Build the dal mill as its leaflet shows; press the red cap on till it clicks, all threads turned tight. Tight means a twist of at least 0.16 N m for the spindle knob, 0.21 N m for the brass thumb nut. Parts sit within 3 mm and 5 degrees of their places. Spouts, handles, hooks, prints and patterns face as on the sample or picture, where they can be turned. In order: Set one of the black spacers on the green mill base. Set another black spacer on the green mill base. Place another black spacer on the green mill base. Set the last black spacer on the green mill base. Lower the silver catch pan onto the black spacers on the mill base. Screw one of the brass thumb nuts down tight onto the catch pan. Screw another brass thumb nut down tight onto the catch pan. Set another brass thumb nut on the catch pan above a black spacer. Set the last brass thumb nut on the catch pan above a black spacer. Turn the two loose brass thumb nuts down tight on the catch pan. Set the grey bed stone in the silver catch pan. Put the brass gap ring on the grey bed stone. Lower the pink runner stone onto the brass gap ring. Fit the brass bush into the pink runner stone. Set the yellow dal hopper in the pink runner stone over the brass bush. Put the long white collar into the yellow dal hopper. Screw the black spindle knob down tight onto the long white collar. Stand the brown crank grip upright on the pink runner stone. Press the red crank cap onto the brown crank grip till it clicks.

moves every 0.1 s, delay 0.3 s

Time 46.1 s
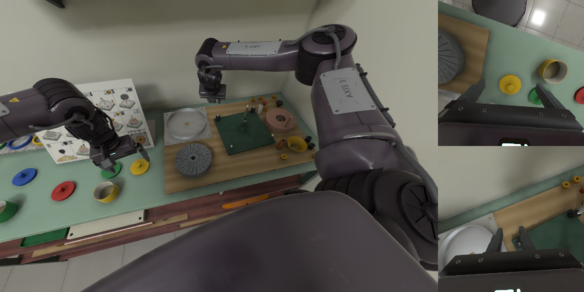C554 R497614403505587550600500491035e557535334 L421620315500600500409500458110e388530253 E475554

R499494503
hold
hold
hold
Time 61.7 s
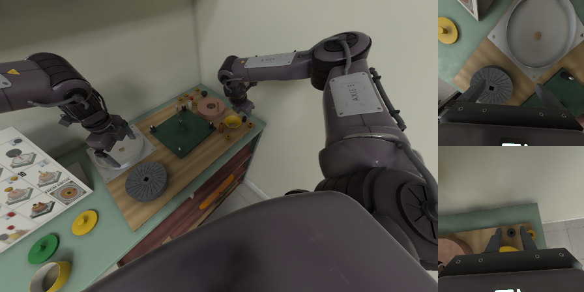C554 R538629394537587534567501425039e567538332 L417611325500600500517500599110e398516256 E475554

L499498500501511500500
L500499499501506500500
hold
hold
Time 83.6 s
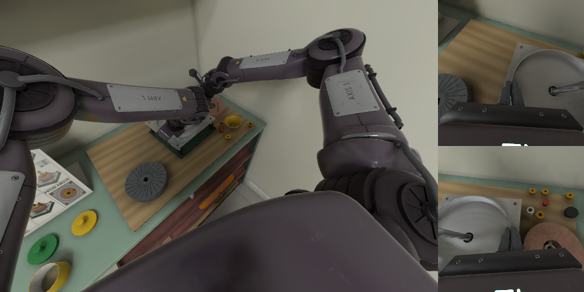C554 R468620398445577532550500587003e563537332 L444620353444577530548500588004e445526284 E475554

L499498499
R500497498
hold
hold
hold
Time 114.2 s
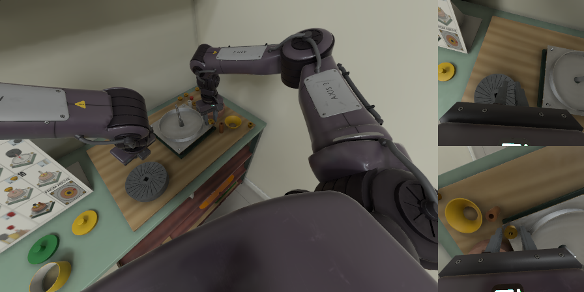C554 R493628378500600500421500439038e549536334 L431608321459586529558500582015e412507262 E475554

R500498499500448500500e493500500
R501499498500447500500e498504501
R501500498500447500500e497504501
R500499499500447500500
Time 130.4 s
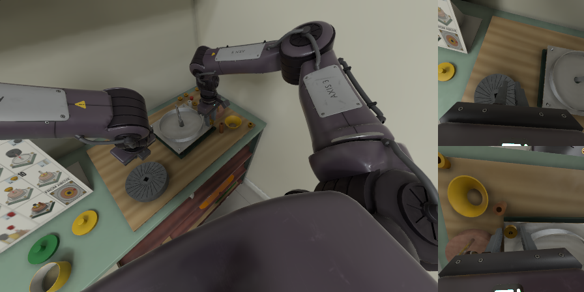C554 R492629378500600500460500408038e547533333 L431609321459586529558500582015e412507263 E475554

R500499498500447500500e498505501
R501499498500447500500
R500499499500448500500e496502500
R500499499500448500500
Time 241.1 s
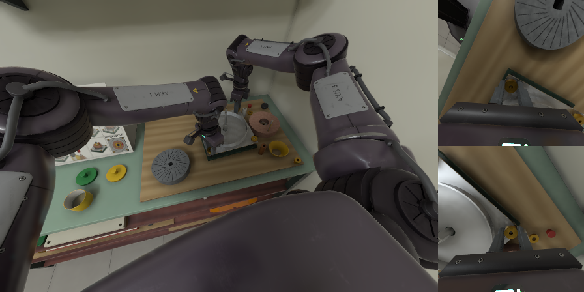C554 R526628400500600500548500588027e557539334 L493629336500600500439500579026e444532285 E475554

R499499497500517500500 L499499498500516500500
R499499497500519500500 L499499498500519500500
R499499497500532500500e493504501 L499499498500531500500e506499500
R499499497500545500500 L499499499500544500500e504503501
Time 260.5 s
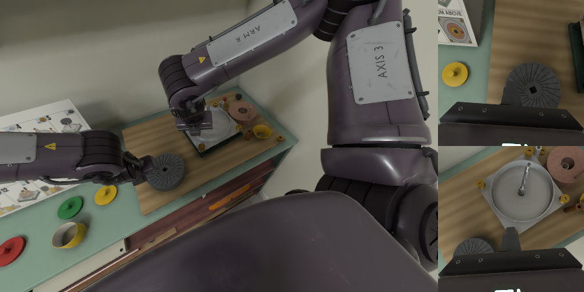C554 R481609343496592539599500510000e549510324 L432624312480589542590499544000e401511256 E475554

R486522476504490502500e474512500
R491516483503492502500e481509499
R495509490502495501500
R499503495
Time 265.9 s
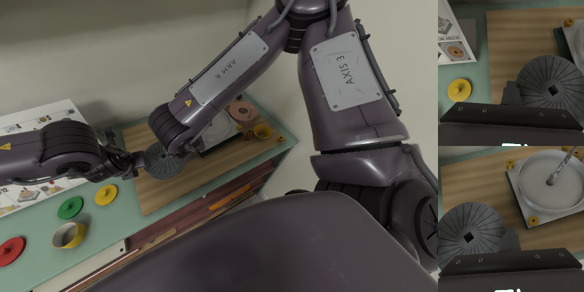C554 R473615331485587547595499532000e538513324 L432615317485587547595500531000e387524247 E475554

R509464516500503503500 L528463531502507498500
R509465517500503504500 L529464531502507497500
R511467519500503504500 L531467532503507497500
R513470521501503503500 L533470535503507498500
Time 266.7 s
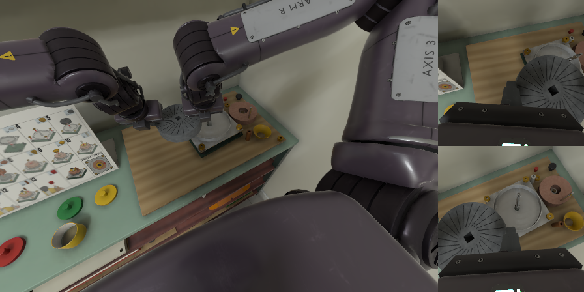C554 R490590350492587549599500517000e565506319 L448590343492587548599500516000e402513259 E475554

R515493527501503503500e515507500 L538493537503508497500
R514495526501503503500e513508501 L538495535503508497500
R511495523501502503500e509508501 L535495530502507497500
R507495519501501503500e506506501 L531494525502506497500
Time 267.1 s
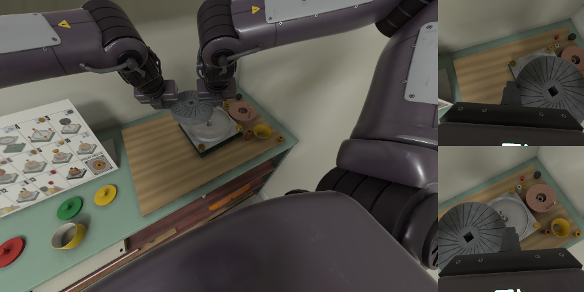C554 R502587364497587549600500507000e575509317 L459587361496588548600500507000e418514271 E475554

R501493512502500503500 L526494517
R496493505502499503500 L521493509503504497500
R492492500501499503500
hold
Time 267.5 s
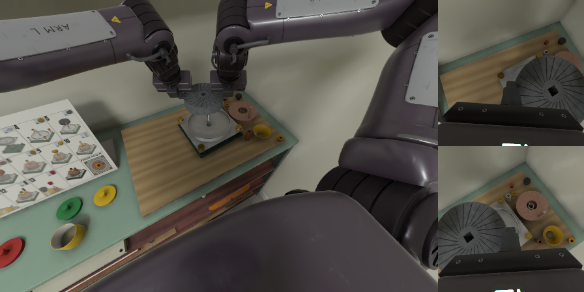C554 R510588374499587549600500501000e578511317 L467588373499588548600501501000e427517276 E475554

hold
hold
hold
L514493498
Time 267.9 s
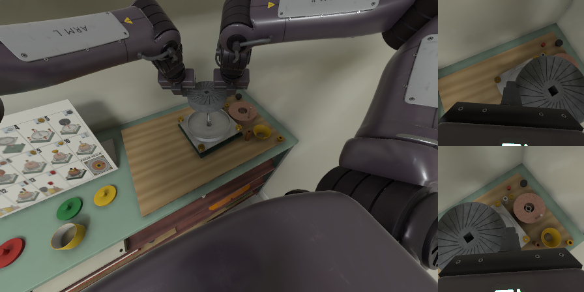C554 R512588376500587549600500499000e579512317 L469588376500587549600501499000e430518278 E475554

hold
hold
L513493497501502496500
hold
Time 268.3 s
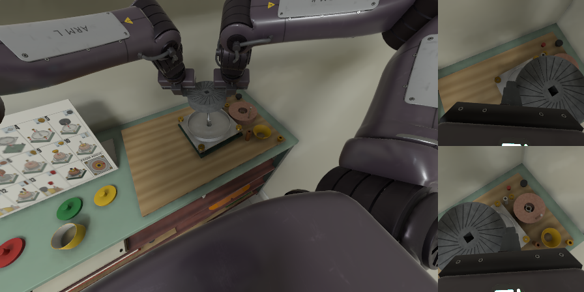C554 R512588376500587549600500499000e579512317 L469588376500587549600501499000e430518278 E475554

hold
hold
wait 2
R489493497502497503500 L513493496
R489495497502496503500 L513495496502501497500
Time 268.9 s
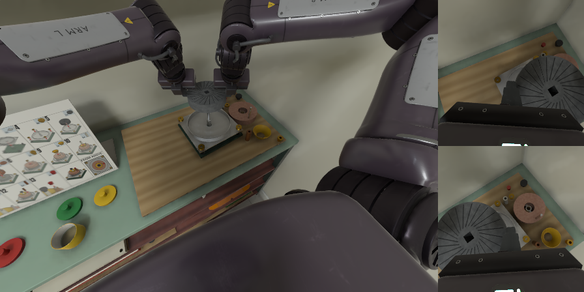C554 R512588376500587549600500499000e579512317 L469588377500587549600501499000e430518278 E475554

R489498497 L514498496
R489503496 L514503497
R489511497 L514512498
R489519497 L514520498
R489525497 L513525497
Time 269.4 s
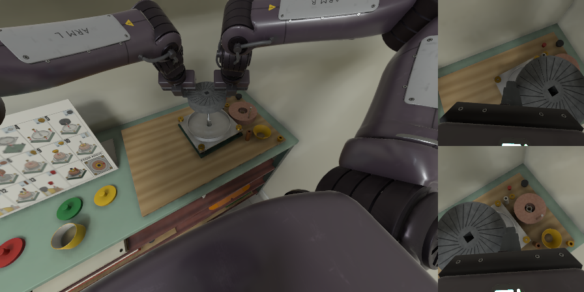C554 R512590377500587550600500501000e580513318 L469590376499587550600501501000e430519278 E475554

R489527497e496519512 L514528497
R489526496e497523512 L514526497
R489522497501498503500e498523511 L514522497e505514506
R489513497e498517508 L514514497
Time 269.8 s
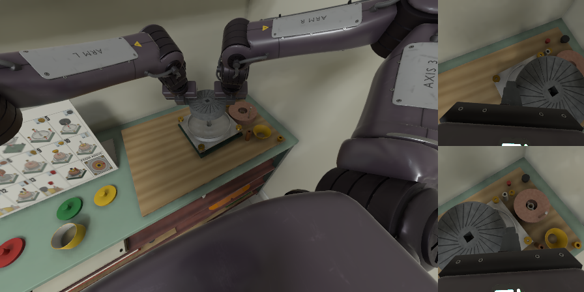C554 R512600377500587550600500501000e579516320 L469600376499587550600501500000e429524280 E475554

R489505497 L514506497
R489498496 L513499497501502496500
hold
hold
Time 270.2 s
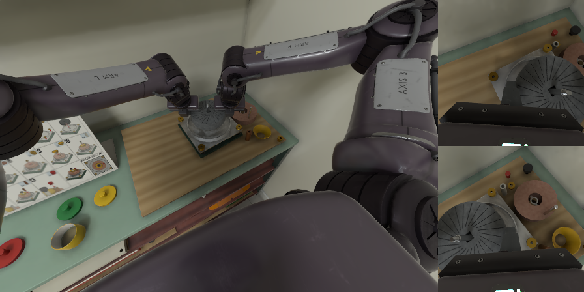C554 R512613376500587549600500501000e579526324 L469613376499587549600501500000e429530282 E475554

hold
hold
hold
hold
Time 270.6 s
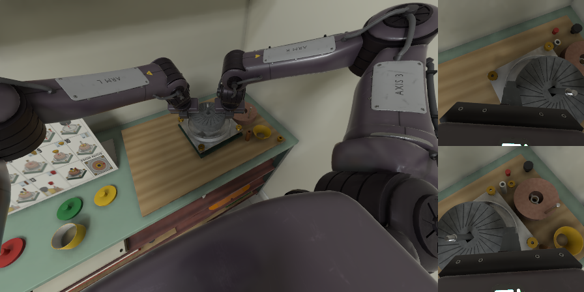C554 R512615376500587549600500501000e579527325 L469615376499587549600501500000e429531282 E475554

R489493498 L514493498
R489494498 L514494498
R489495498 L514496497
R489496497 L514496497
R489496497 L513497498
R489496497 L513497498
R489496497 L513496498
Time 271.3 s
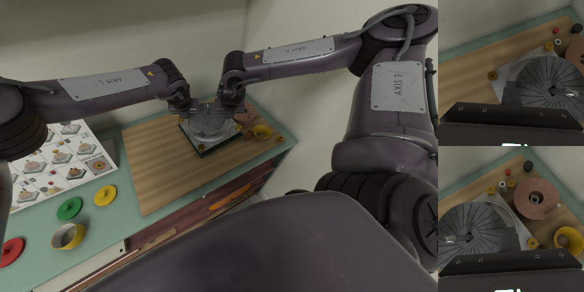C554 R512616377500587549600500501000e579527325 L469616376499587549600501500000e429531282 E475554

R489496497 L513496498
hold
hold
hold
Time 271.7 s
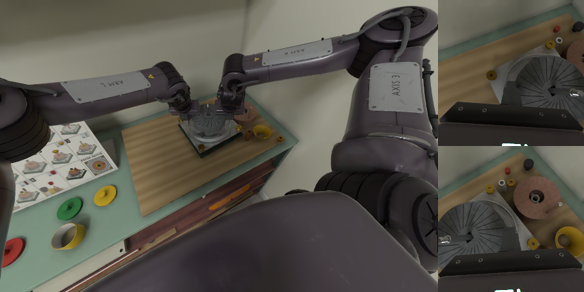C554 R512617376500587549600500501000e579528325 L469617376499587549600501500000e429532282 E475554

R489495497 L513495497
R489497497 L513497497
R489501498 L514501498
R489503498e498508503 L514503498
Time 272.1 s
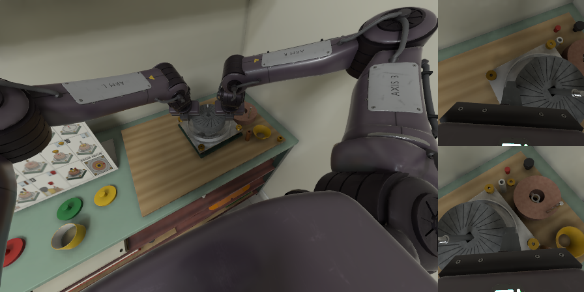C554 R512618376500587549600500501000e579528325 L469618376499587549600501500000e429532283 E475554

R489504497e498512504 L514505498
R489504497e499509503 L513504498
R489501497e497507503 L513502498
R489498498 L513499498
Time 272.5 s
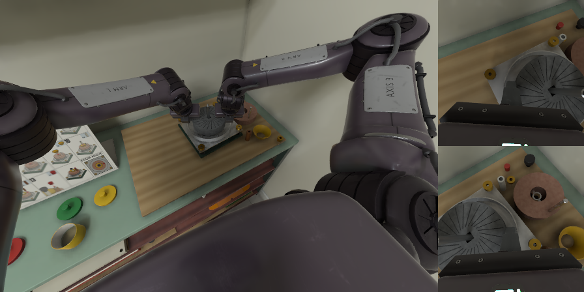C554 R512622376500587549600500501000e578530326 L469622376499587549600501500000e429534283 E475554

R491497498 L511497498
R493497498 L509497498
R496497498 L507496498
R499496498500498502500 L504496498
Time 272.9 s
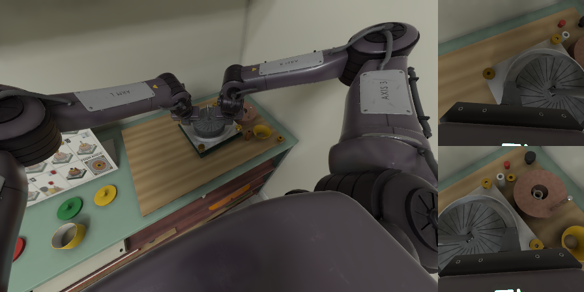C554 R512624377499587550600500501000e579533327 L469624377500587550600500500000e429536284 E475554

R501495498 L501495497
R503495497 L499494497
hold
hold
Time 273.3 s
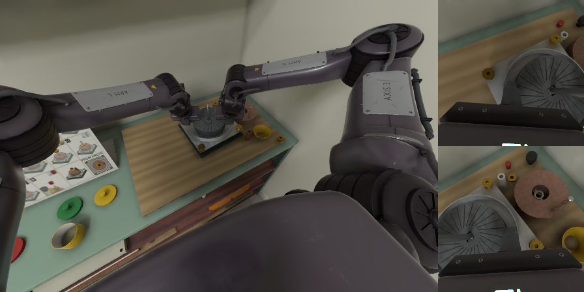C554 R513623377497587550600502503000e581533326 L470624376502587550600498499000e428536283 E475554

hold
L499499499
hold
R499498498 L499498498
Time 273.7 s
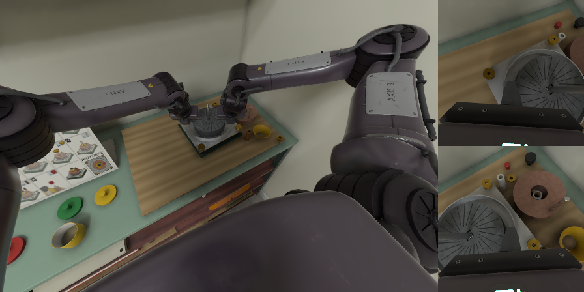C554 R513623377497587550600502503000e582534326 L469623377503586550600498499000e427536284 E475554

R498498497 L498498497
hold
hold
hold
hold
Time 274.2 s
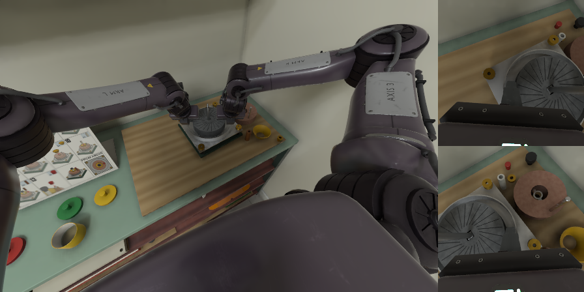C554 R513623377497587550600502503000e582533326 L469623376503587550600498498000e427536283 E475554

R500492499 L499492498
R500485499501499500500 L498484498
R499479500501495500500 L492474494
R499477503502490500536 L484468488500502501500
R499482511503486500500 L470474481
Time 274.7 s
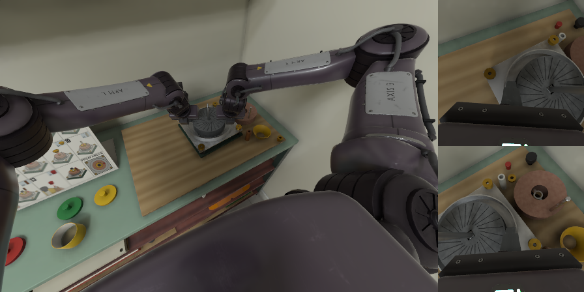C554 R513622377497587550600502503000e582533326 L469622376503587550600498498000e427535283 E475554

R499490521503483500500 L459485475500502500500
R499498533503483500500e508504496 L454493472500502500500e461489474
R500505541503483501500e503509500 L452496472500502500500e464491472
R501508542504482501500e501515503 L453498472500502501500
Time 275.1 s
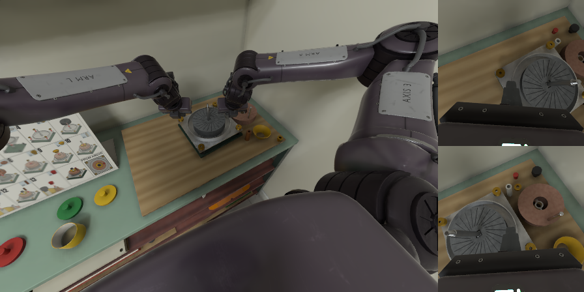C554 R512614380489585551599502517001e587532323 L461610372503586550600499497000e418527278 E475554

R502510540504482501500 L454498471500502501500
R501511540503483502500 L458497473500502500500
R500511540503483502500 L462497476499502500500
R500514540503483502500 L472498482
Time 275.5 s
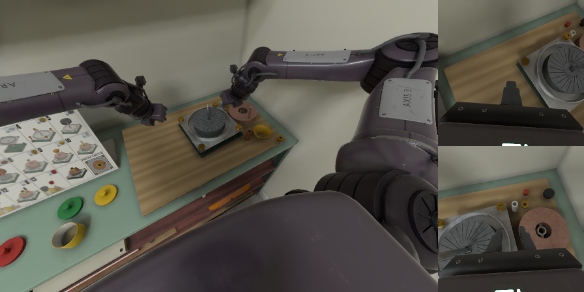C554 R513616399473582550589501546036e590537322 L438608359504586550600500493000e397523260 E475554

R501516538503483502500 L483499489
R501518530503483502500 L492499495
R500517519503483502500
R499513508502487502500
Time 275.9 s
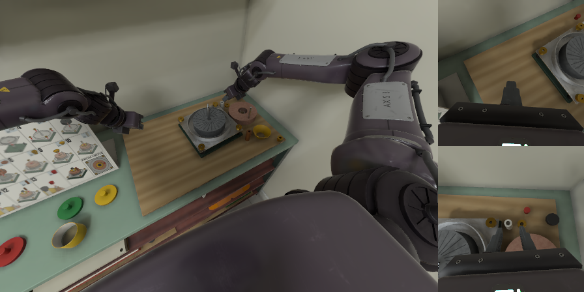C554 R514622418459580544574501567036e582542328 L424608350505587550600500491000e389523251 E475554

R499508500502492501500
R499504497
hold
hold
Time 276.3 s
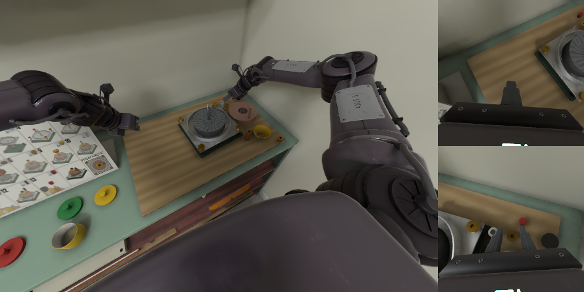C554 R514628425448577537558500581036e576547330 L422608349505587550600500491000e389523249 E475554

hold
hold
hold
R500498498 L500500498
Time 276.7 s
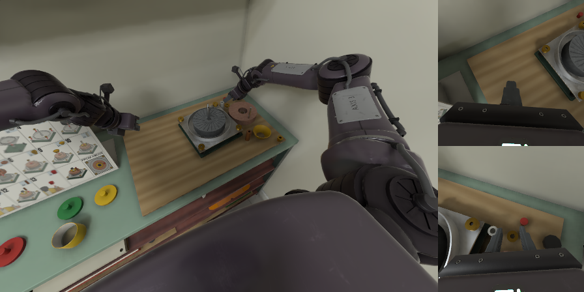C554 R513630425447577536556499583036e575548331 L422607349505587550600500491000e389523250 E475554

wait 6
R500503498
R500508498
R499515499
R499519499
R500517498
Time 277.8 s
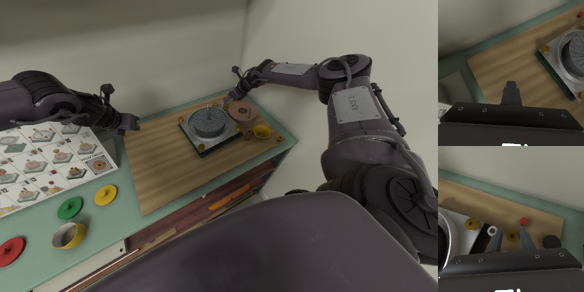C554 R514631425447577536556499583036e575548331 L422608349505587550600500491000e389523250 E475554

R500510498500500501500
R500504498
hold
R499499498
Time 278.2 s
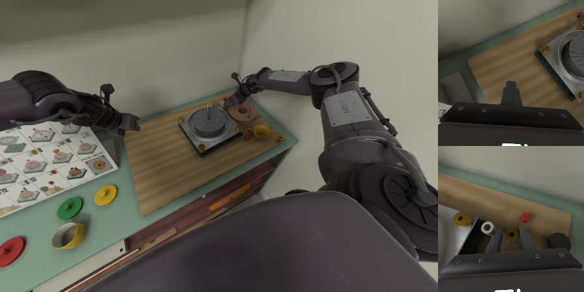C554 R514638425447577536556500583036e573552331 L422608349505587550600500491000e389523250 E475554

R499499498500500500464
hold
hold
hold
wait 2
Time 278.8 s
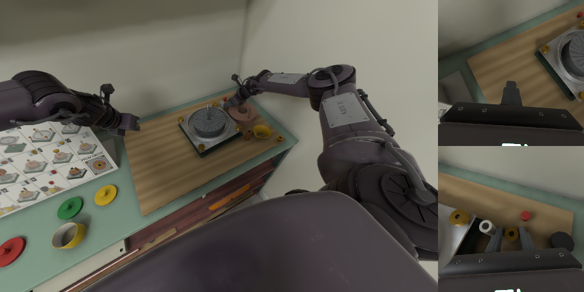C554 R514640425446576536556500583036e573554332 L422608349505587550600500491000e389523250 E475554

hold
hold
R500493498
R500485498
R499472498500502500500
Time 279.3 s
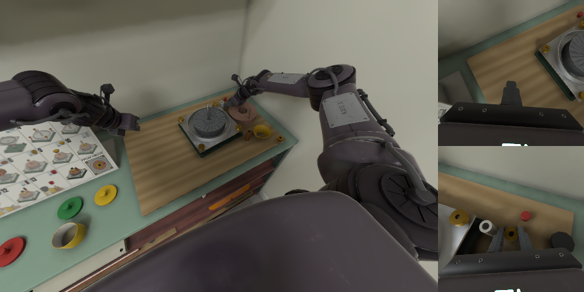C554 R513640425446576536556500583030e573554332 L422608349505587550600500491000e389523250 E475554

R499461497500504499500
R497453491500507499500
R494452483500510500500e517473491
R490453478500510500500
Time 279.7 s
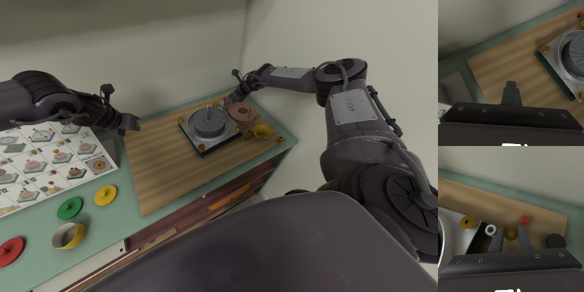C554 R513629425448576538558500581030e576547330 L422608349505587550600500491000e389523250 E475554

R488456474500509500500
R485462469500510500500
R482469464500511500500
R480477459499511500500
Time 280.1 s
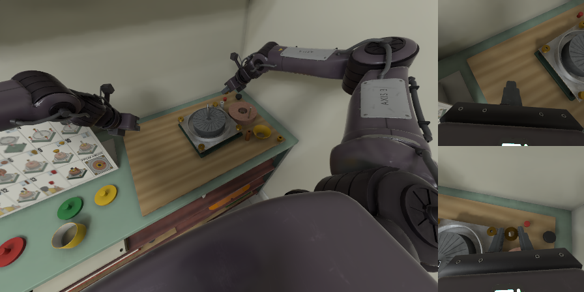C554 R509608416454576545570500572030e586536325 L422608349505587550600500491000e389523250 E475554

R479483456499510500500
R478489454500510500500
R478494454500510499500e487488504
R480496458500509499500e482486506
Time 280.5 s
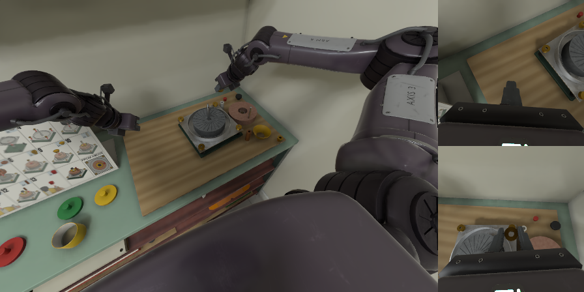C554 R501598399462576552581500559030e590532322 L422608350505587550600500491000e389523250 E475554

R483496464500508500500
R488497473499506500500
R493498484499504500500
R497499492
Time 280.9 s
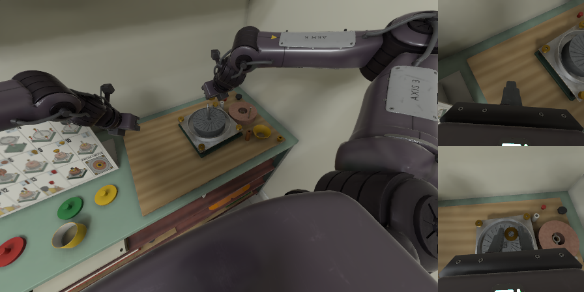C554 R492596381470576557588500547030e584527324 L422608350505587550600500491000e389523250 E475554

hold
hold
hold
R500499499
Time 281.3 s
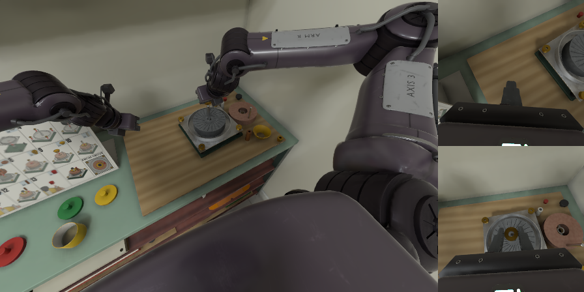C554 R490595377472577558590500544030e582526324 L422608350505587550600500491000e389523250 E475554

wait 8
R500500499
R500501499
R500504499
R500506499
R500508498
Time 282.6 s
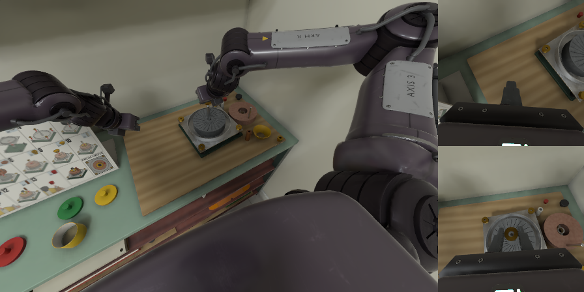C554 R490596377472577557590500544030e582526324 L422608350505587550600500491000e389523250 E475554

R500507498
R500505499
R500503499
R500502499
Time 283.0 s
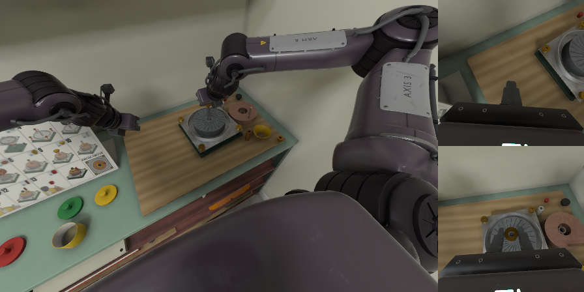C554 R490598377472577557590500544030e581527325 L422608350505587550600500491000e389523250 E475554

R500501498
R500500498
hold
R500499499
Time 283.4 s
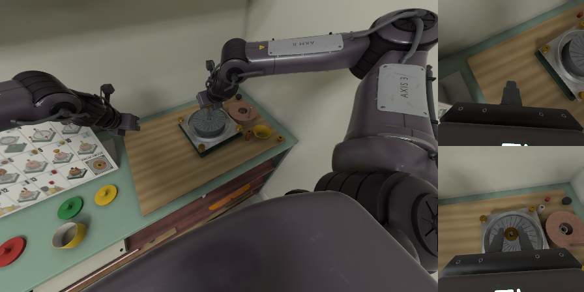C554 R490601377472577557590500544030e581528325 L422608350505587550600500491000e389523250 E475554

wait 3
R500504499
R500509499
R500516499
R500522498
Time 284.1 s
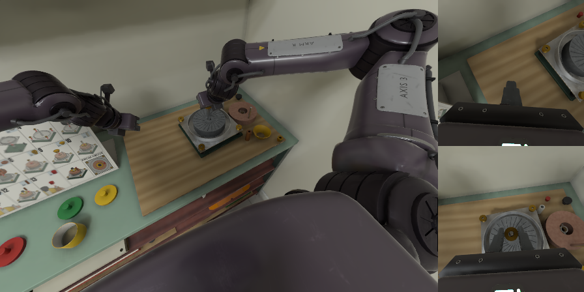C554 R490601377472577557590500544030e581528325 L422608350505587550600500491000e389523250 E475554

R500525498e495507504
R500523499
R500518499
R500514498
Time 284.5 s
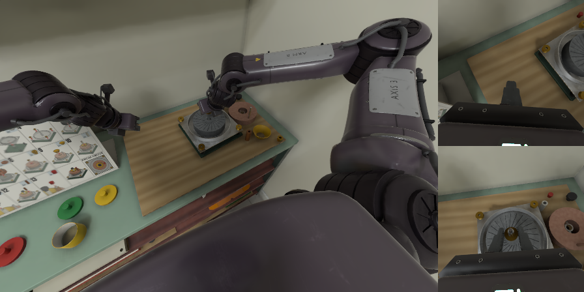C554 R490610377472577557590500544030e580531327 L422608350505587550600500491000e389523250 E475554

R500510498
R500506499500500500513
R500502499
hold
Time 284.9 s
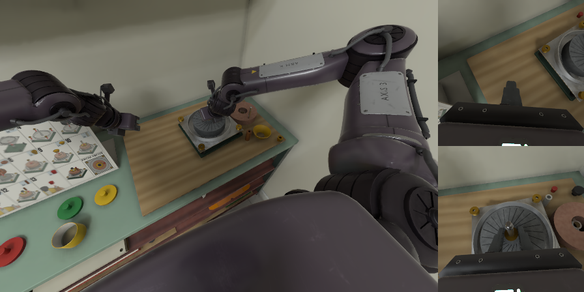C554 R490618377472577557590500544030e579534328 L422608350505587550600500491000e389523250 E475554

hold
hold
hold
hold
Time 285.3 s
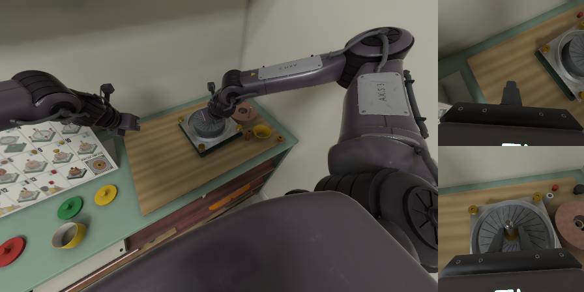C554 R490619377472577557590500544031e579535328 L422608350505587550600500491000e389523250 E475554

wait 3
R501499499
hold
R501500499
hold
hold
R500492499 L497499503
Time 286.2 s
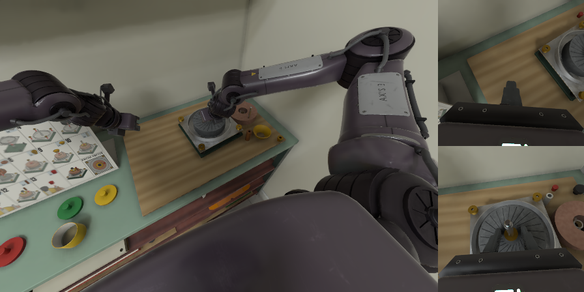C554 R490619377472577557590500544043e579535328 L422608350505587550600500491000e389523250 E475554

R500484499501502500500 L493499510499500500500
R500472499502504501500 L486499519497500501500
R499462499502507501500e493483498 L480499528496499501500e518501526
R494454497502510501500e482476500 L476499535495499500500e525503532
